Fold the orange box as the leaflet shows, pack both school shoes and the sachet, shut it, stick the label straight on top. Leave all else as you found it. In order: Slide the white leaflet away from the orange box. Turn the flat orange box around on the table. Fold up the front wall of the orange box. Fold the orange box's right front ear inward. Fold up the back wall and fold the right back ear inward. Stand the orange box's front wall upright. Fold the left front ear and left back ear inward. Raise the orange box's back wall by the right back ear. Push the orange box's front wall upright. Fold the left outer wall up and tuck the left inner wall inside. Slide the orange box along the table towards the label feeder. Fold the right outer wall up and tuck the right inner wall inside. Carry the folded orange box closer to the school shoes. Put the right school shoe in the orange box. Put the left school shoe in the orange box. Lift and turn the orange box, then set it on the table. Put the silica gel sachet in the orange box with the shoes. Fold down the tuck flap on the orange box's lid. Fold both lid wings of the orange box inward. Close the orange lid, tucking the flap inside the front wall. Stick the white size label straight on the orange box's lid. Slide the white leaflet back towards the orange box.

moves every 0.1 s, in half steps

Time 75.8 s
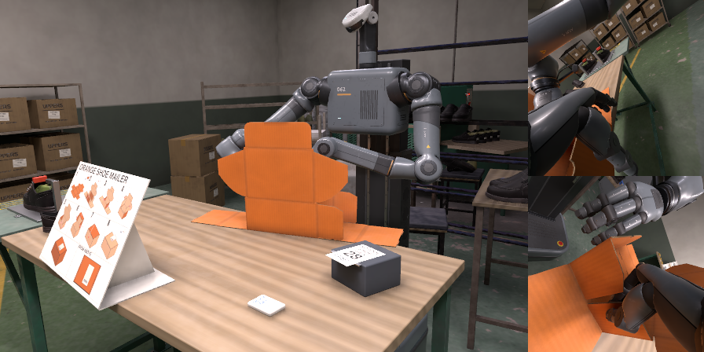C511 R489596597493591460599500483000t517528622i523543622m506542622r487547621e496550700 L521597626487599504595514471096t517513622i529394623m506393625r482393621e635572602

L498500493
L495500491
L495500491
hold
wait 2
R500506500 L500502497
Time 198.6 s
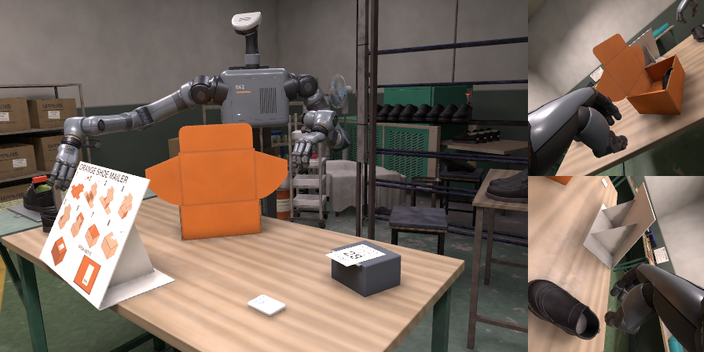C511 R325571598461591484537500407030t516524623i526570625m506570625r485570621e367526709 L530567615480594472554534577030t517476623i526430624m506430624r485430621e581561725

R471542482500498500500
R443580466500496500500
R452586468
R475576480502498501500
R491566493
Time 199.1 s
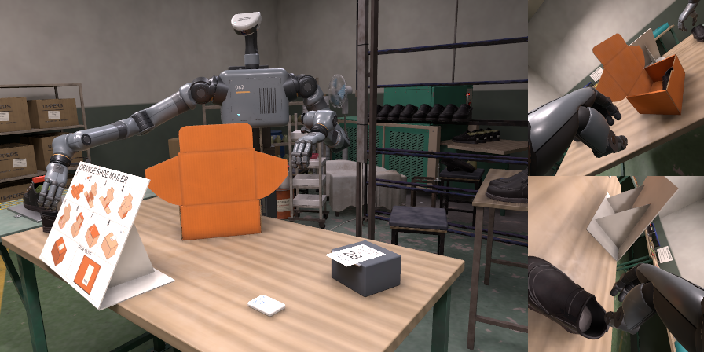C511 R315588592462591484539500408030t516524623i526570625m506570625r485570621e369531696 L530567614481594472554534577030t517476623i526430624m506430624r485430621e581561725

R497556498499498502500
R498552499
R498546499
R501528498
hold
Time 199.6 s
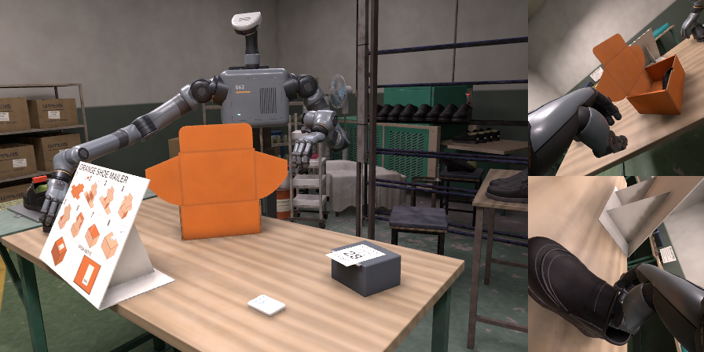C511 R314600591461591484539500408030t516524623i526570625m506570625r485570621e372536691 L530567615481594472554534577030t517476623i526430624m506430624r485430621e581561725

R502498501500500500500
hold
Rt500503501i500496500m500496500r500498500
Rt500505501i499494500m500494500r500496500
Rt500506500i499494500m500494500r500496500
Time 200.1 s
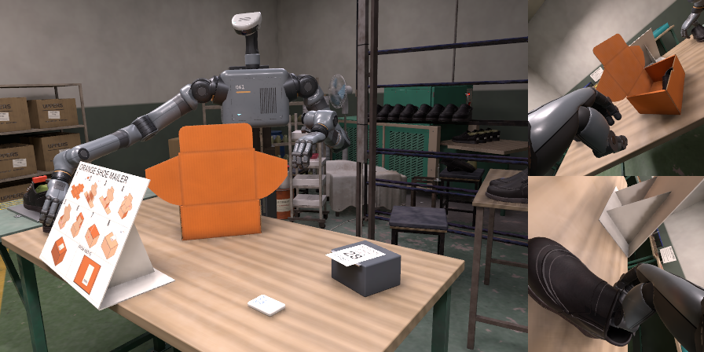C511 R315600592461591484539500408027t516525624i525568625m506568625r485569621e372536690 L530567615480594472554534577030t517476623i526430624m506430624r485430621e581561725

Rt500506500i499494500m500494500r500496500
Rt500506500i499494500m500494500r500496500
Rt500505500i499494500m500494500r500496500
Rt500506500i499493500m500494500r500496500
Rt500506499i499493499m500494499r500496500
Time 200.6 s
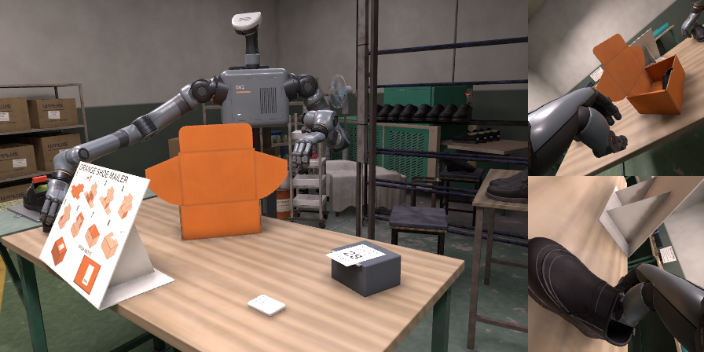C511 R315600592461591484539500408007t516534624i524557625m506558625r486562621e372535690 L530567615480594472554534577030t517476623i526430624m506430624r485430621e581561725

Rt500501499i499494499m500494499r500496500
Rt501504499i500497499m500499499r501493500
Rt502514495i499492496m500498498r501490500
Rt503524490i499488494m500496497
Rt503527488i499485493m500494497
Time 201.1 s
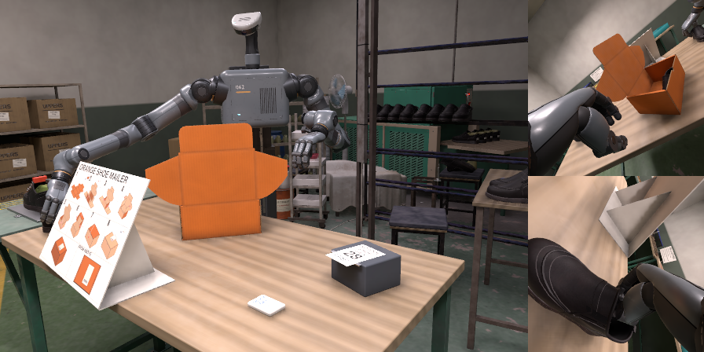C511 R315600592461591484539500408000t517539623i524554624m506553623r487551621e372536690 L530567615480594472554534577030t517476623i526430624m506430624r485430621e581561725

Rt503524489i499484493
R500496500i499483493
R502488501
R502478501
R505466504
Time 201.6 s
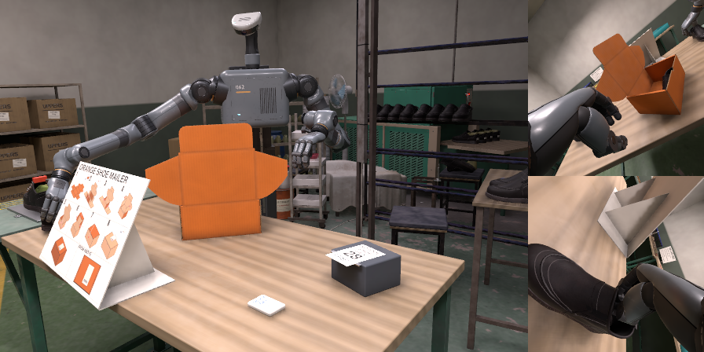C511 R315598592461591484539500408000t516540622i524554625m506553623r487550621e372535692 L530567615480594472554534577030t517476623i526430624m506430624r485430621e581561725

R511454506
R521438512500502500500
R532422515
R542406520
R548402522
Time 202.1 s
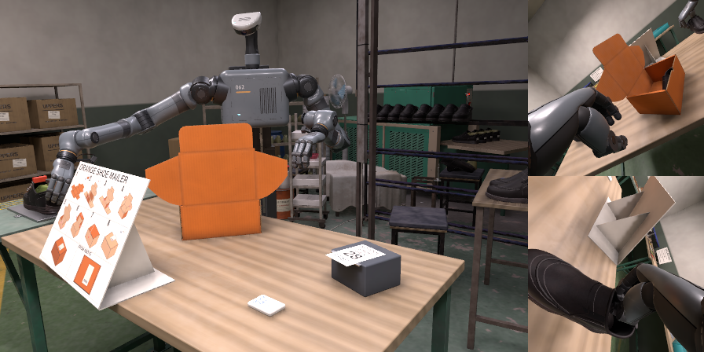C511 R322580595461591484539500408000t516540622i524553625m506553623r487550621e368529704 L530567615480594472554534577030t517476623i526430624m506430624r485430621e581561725

R535436514
R514476505
hold
hold
R500500500500500500500
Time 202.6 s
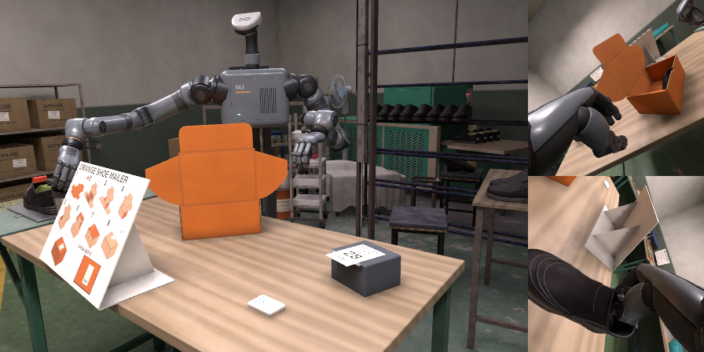C511 R327572597461591484539500408000t516540622i524553625m506553623r487550621e367526709 L530567615481594472554534577030t517476623i526430624m506430624r485430621e581561725

hold
R528496496500502500500
R574494489498504499500
R609492483498506499500
R622490481498506499500
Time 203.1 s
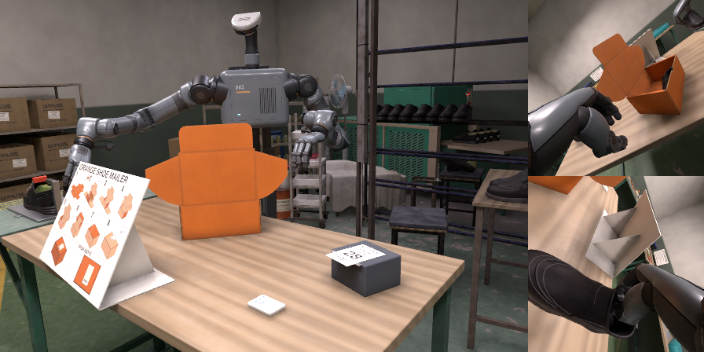C511 R340571595461591484536499407000t516540622i524553625m506553623r487550621e368528712 L530567615481594472554534577030t517476623i526430624m506430624r485430621e581561725

R623490479497504498500
R620490479497504498500t504523490i499484492m500493497
R619492481498506499500
R620492482498506499500
R623490482497506498500
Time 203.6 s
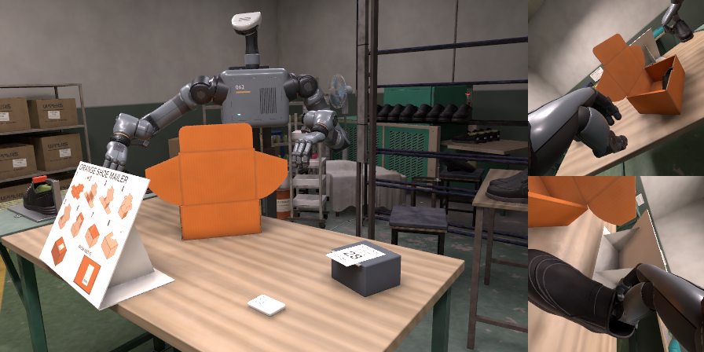C511 R373569590461591484532497405000t516540623i524553624m506553623r487550621e372536709 L530567615481594472554534577030t517476623i526430624m506430624r485430621e581561725

R624490480495508496500
R629490481494512498500
R633490482492514497500
R638488483491516495500
R638488483494516495500
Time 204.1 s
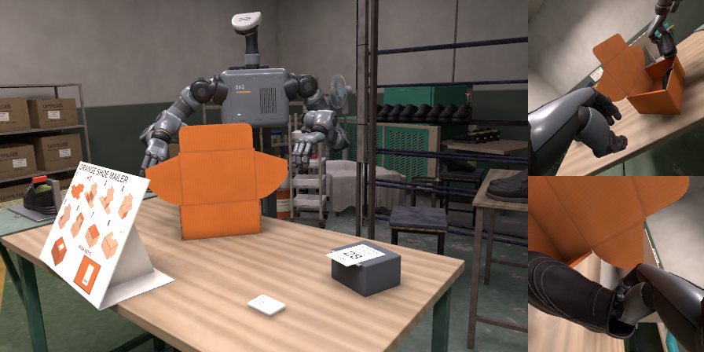C511 R408567585461591482520490403000t516539623i524553624m506553623r487550621e381548694 L530567615481594472554534577030t517476623i526430624m506430624r485430621e581561725

R632490483494516495500
R625490483492516497500
R613494482492516497500
R597498479491514495500
R573526478491510495500
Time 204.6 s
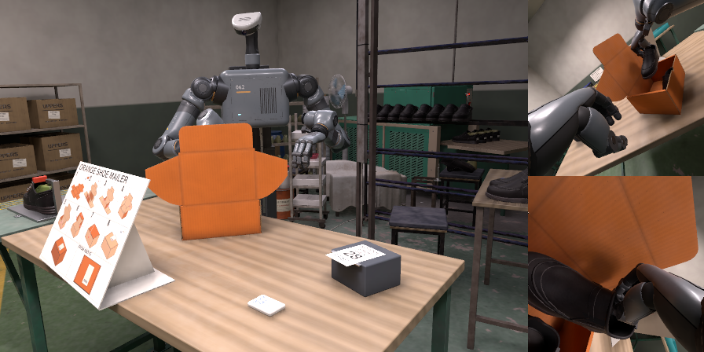C511 R440566580462590482504482402000t516539623i524553624m506553623r487550621e399557675 L530567615481594472554534577030t517476623i526430624m506430624r485430621e581561725

R543572478490504497500
R521604483491500498500
R506610492
R501594498e501508518
R499572502e499504512
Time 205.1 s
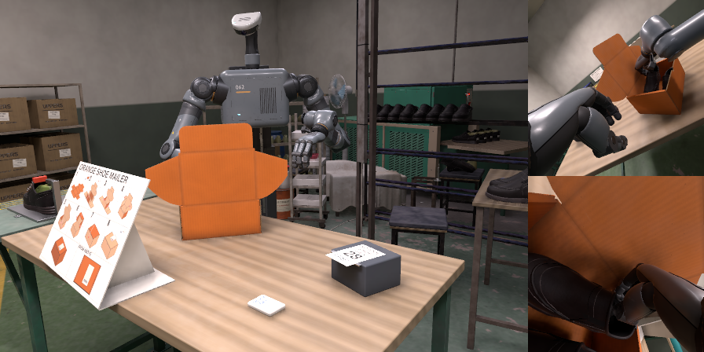C511 R446589576462590477502476403000t516539623i524553624m506553623r487550621e404561677 L530567615480594472554534577030t517476623i526430624m506430624r485430621e581561725

R499550502
R500536500
R500522500
Rt505523490m500492496r500499500
Rr500496498
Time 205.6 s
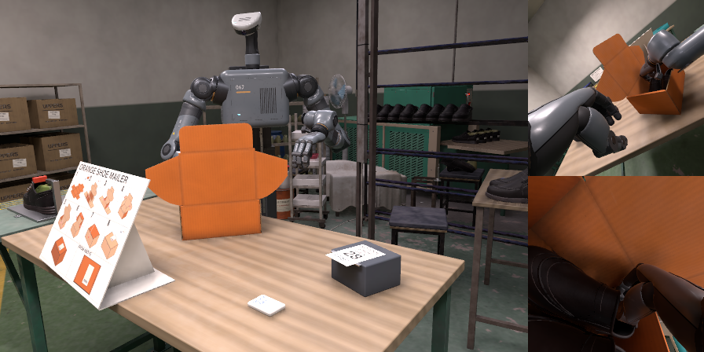C511 R446598576462590477502476403000t516539623i524553624m506553623r487550621e405561679 L530567615480594472554534577030t517476623i526430624m506430624r485430621e581561725

hold
R500500500
Rt503512496i499492497m500496498r500498499
Rt500501500i500500501m500500501r500501500
Rt500499500i500501500m500501500r500502500
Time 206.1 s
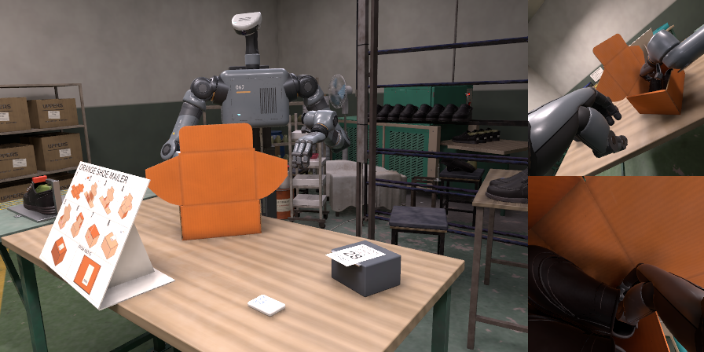C511 R446598576463590477502476403000t516538623i524553625m506553624r487550621e405561679 L530567615480594472554534577030t517476623i526430624m506430624r485430621e581561725

Rt500499500i500501500m500502500r500502500
Rt500499499i500503499m500502499r500503500
Rt500498499m500503499r500503500
Rt500492500i501510500m500509500r499512501
Rt501488501i501513501m500512501r499516500
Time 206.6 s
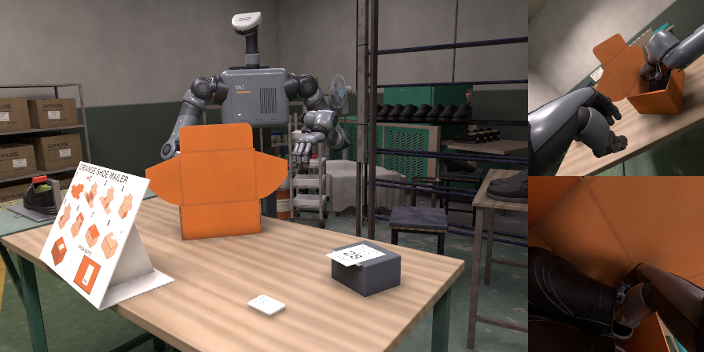C511 R446598576462590477502476403008t516534623i525558624m506559623r487556621e405561679 L530567615480594472554534577030t517476623i526430624m506430624r485430621e581561725

Rm500510501r499512500
Rr499507500
Rt500498500
Rm500501500
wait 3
R497498500
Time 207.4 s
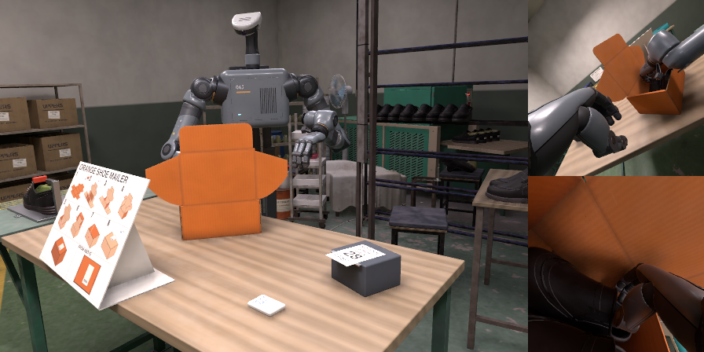C511 R446598576462590477502476403028t517525623i525569625m506569624r485569621e405561679 L530567615480594472554534577030t517476623i526430624m506430624r485430621e581561725

R498484503
R497460510
R494434524
R492416537e480492510
R488414554e472492519
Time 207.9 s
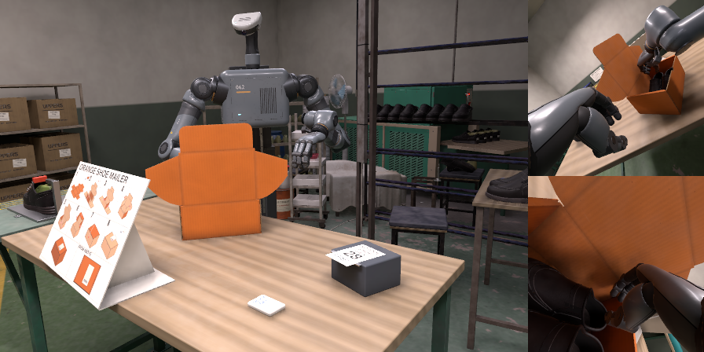C511 R445585581463590477502476403028t517525623i525569625m506569624r485569621e402560681 L530567615480594472554534577030t517476623i526430624m506430624r485430621e581561725

R485422575e470494535
R477444568506484499500 L485502493501508496500
R471474538516452499500 L459508481505522491500
R467496513522430497500 L441512472507532488500
R466502501524424496500 L433514468510534487500
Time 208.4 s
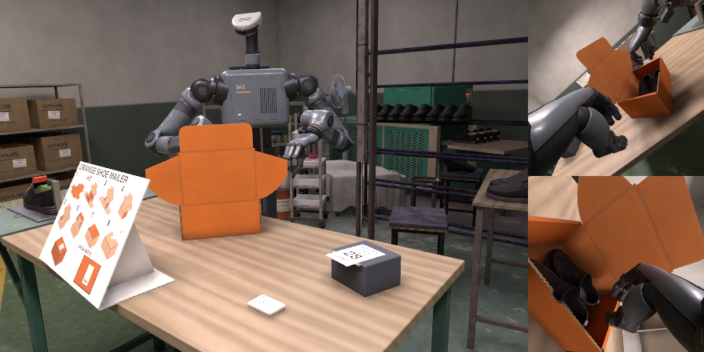C511 R439573594473593476538487408028t517525623i525569625m506569624r485569621e386552692 L521569611483596479568527568030t517476623i526430624m506430624r485430621e583560714

R469500501524424496500 L433514468510534487500
R473500502521424496500 L436512471507534488500
R474500495522426494500e455424480 L440512473507532488500
R474502488522426494500e487466465 L437514474509532489500
R478502483523424493500e504482442 L434514471509534489500
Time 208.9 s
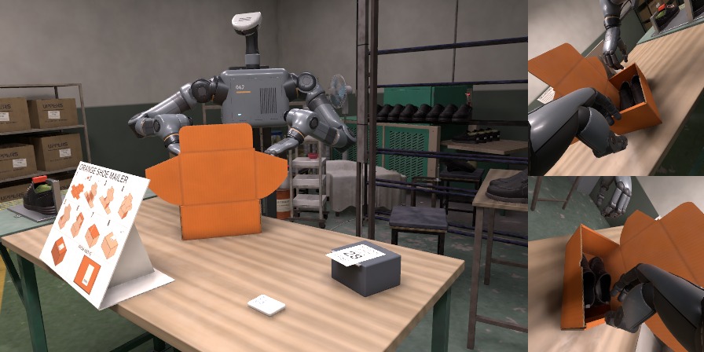C511 R432574594490598483589501454028t517525623i525569625m506569624r485569621e371532689 L504573603490599492589513545030t517476623i526430624m506430624r485430621e580555689

R478504476525422494500e514484420 L435514470507536488500
R479502468524422496500e530492399 L435514470507534488500
R481504462524422496500 L434514471508534486500
R487504467519436495500 L446510478506528489500
R495500481511468496500 L473504489502514497500
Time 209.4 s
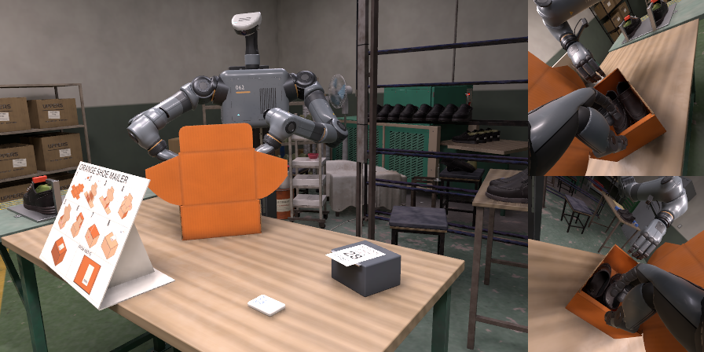C511 R428575586500600499599500514028t517525623i525569625m506569624r485569621e380530665 L490577596500600500598500519030t517476623i526430624m506430624r485430621e567546667

R500500497503492500500 L494500501
R502496504
hold
hold
hold
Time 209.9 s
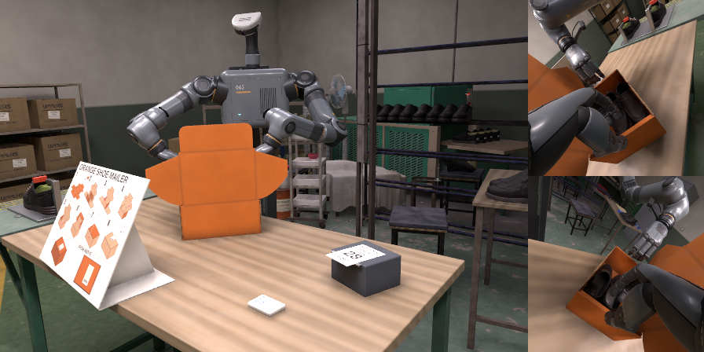C511 R428575586500600500598500517028t517525623i525569625m506569624r485569621e381530663 L489577596499600500598501517030t517476623i526430624m506430624r485430621e566546667

R497504498 L500504497
L501502498
hold
hold
hold
R501526496 L500526497
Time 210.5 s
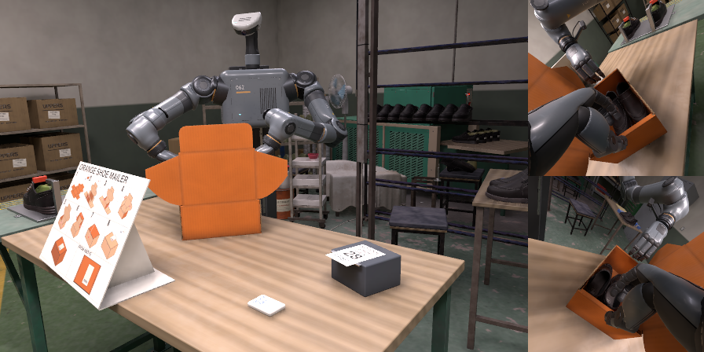C511 R427575586500600500598500517028t517525623i525569625m506569624r485569621e381530663 L489577596499600500598501518030t517476623i526430624m506430624r485430621e566546667

R501552493 L501552496
R501564493 L502566494
R502558491 L503560492
R501536496 L501536496
R500512500
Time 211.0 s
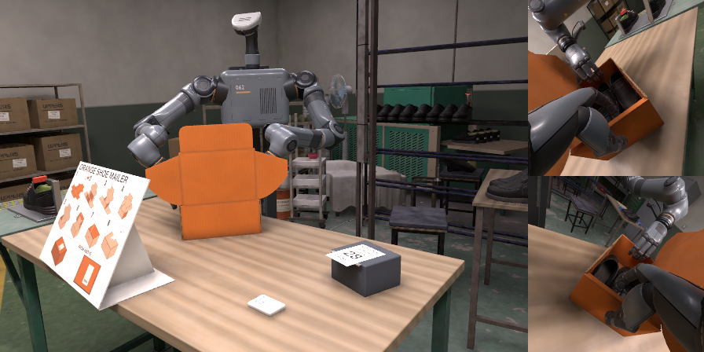C511 R427589584500600500599500517028t517525623i525569625m506569624r485569621e385535661 L489591594499600500598501518030t517476623i526430624m506430624r485430621e564548668

hold
hold
hold
L501502498
R500498500
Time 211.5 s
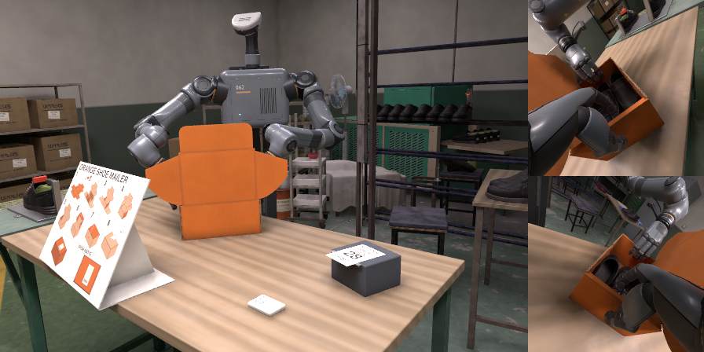C511 R427589584500600500599500517028t517525623i525569625m506569624r485569621e385535661 L489591594499600500598501518030t517476623i526430624m506430624r485430621e564548669

R502496501
hold
hold
hold
Rt500505500i499493499m500496500r500495500 Lt500496500i500504500m500505500r500504500
hold
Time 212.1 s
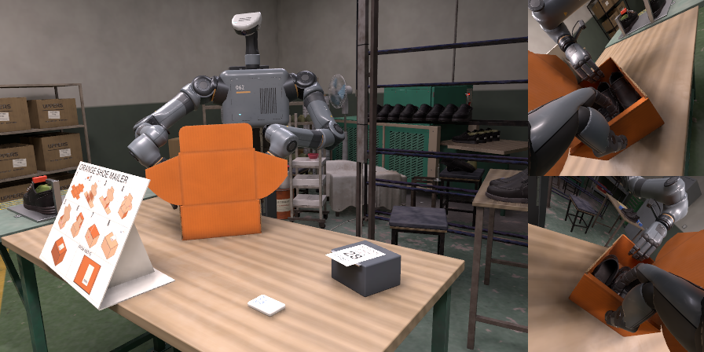C511 R427589584500600500599500517026t517525623i525567625m506568624r486568621e385535661 L489591594499600500598501518028t517476623i526431624m506431624r485431621e564548669

Rt500505500i499494500m500496500r500495500 Lt500496500i500504500m500505500r500504500
Rt500504500i500496500m500495500r500495500 Lt500497500i500504500m500505500r500504500
Rt500504500i500496500r500495500 Lt500497500i500504500m500505500r500504500
Rt500504500i499495500m500495500r500495500 Lt500497500i500504500m500505500r500504500
Rt500504500i500495500m500495500r500495500 Lt500497500i500504500m500505500r500504500
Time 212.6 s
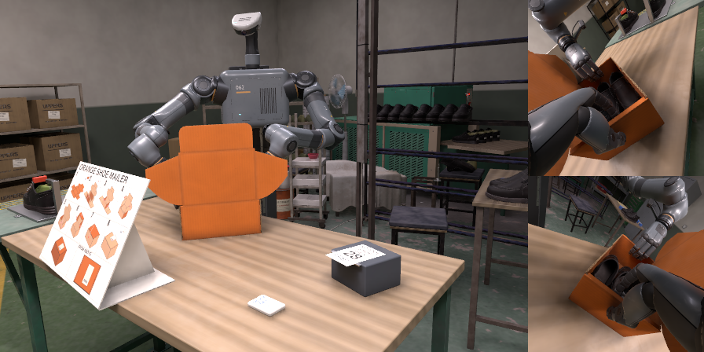C511 R427589584500600500599500517011t517533623i525559625m506561624r486560621e385535661 L489591594499600500598501518015t517470623i525438625m506440624r486438621e564548668

Rt500504500i500500499m500495500r500495500 Lt500496500i500504500m500505500r500504500
R499500502t500502500i500501499m500495500r501494500 Lt500496500i500505500m500505500r500504500
Rt500505499i500495499m500499500r500498499 Lt500496500i500505500m500500499r500504500
Rt502515495i499489498m500497498r500496498 Lt500501500i500505500m500499499r500504500
Rt503525489i499484494m500494496r500494498 L502500501t500499500i500501500m500502500r500499500
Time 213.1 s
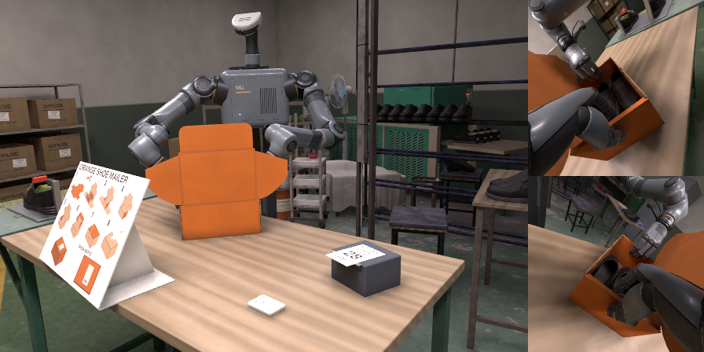C511 R428589584500600500598500517006t517535624i524557625m506558625r487557622e385535661 L489591594499600500598501518008t517467624i524443625m506442624r487443621e564548668

Rt504527488i499483493m500492496r500495498 Lt501488497i500506498m500506499r500501499
Rt504527488i499483493m500492496r500494498 L502500501501500498500t502478492i499511495m500508497r500503499
Lt503472488i499515493m500510495
L500500500
Li499516493m500511495r500504499
hold
R504482501 L504482501
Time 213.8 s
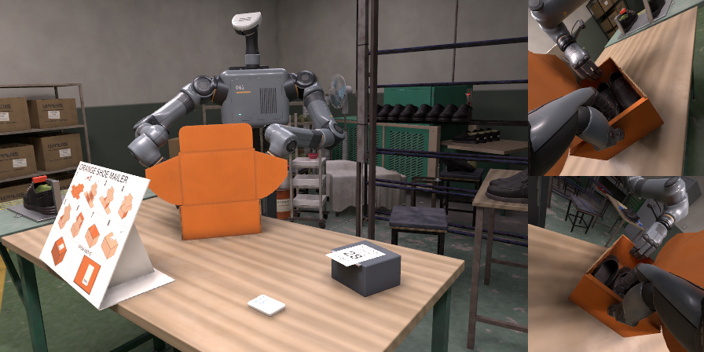C511 R427589584500600500598500517004t517536623i524556625m506557624r487556622e385535661 L489591595500600500599500517004t516464623i524444624m506444625r487443621e564548668

R512450504 L515450504
R525424507 L528426506
R537420511 L541422512
R547424514 L552426515500500500500
R557430514 L562432515
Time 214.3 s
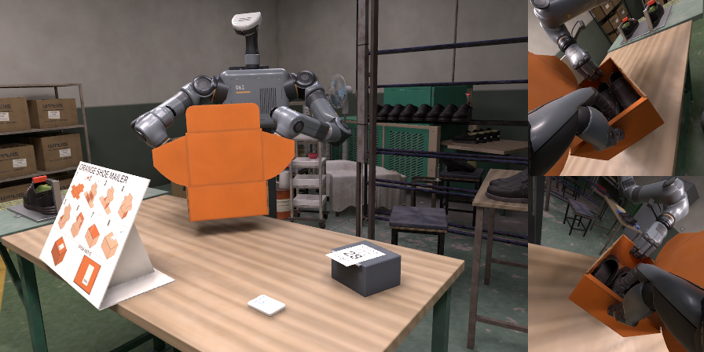C511 R434574586500600500598500517004t517536623i524556625m506557624r487556622e383531661 L496576596500600500599500517004t516464623i524444624m506443625r487443621e571545669

R563440516 L568442517t504474489r500505498
R566454519 L569456518e538494522
R567466522 L572470518
R571474522500502500500 L576478519
R576480523i499482492m500493497r500493497 L582484521501502498500
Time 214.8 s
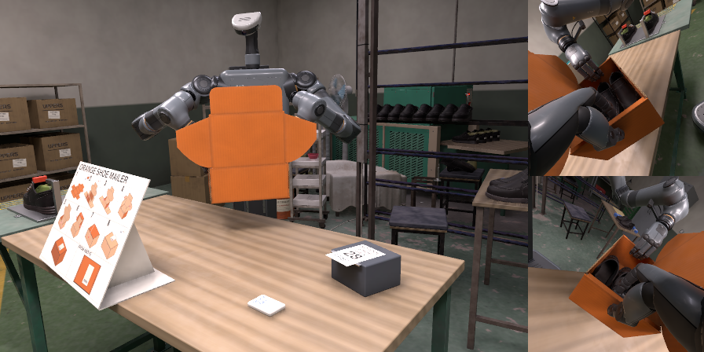C511 R454561592500600500599500517004t517536623i524557625m506557624r487556622e385531657 L515563601499600499599501517004t516464623i524444624m506443625r487443621e583543675

R583486524e520504480 L587488522
R566490519 L571494520
R531494509 L537498511
R505498504
hold
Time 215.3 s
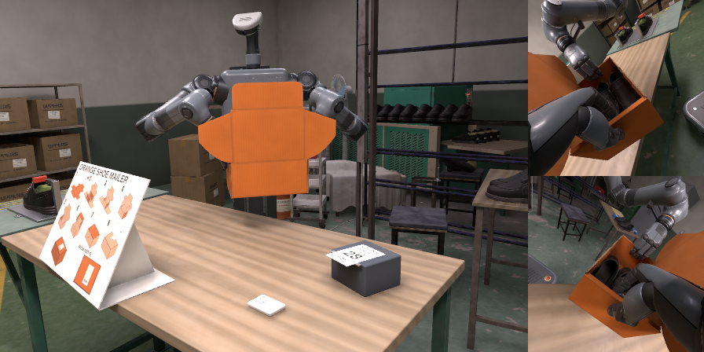C511 R467559596500600500599500517004t517536623i524556625m506557624r487556622e389532654 L529561605499600500599501516004t516464623i524444624m506443625r487443621e589542681

hold
B501500503
B504500510
B508500521
R501500496 B513500531
